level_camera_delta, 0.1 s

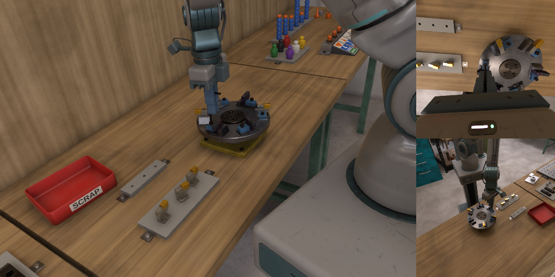R -27 387 721, 1 100 -1, 42 0 91, 4. Base. Camera 525, -5 55 83, 100 10 0

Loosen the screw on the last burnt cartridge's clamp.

R501503499499497499496 B500500500
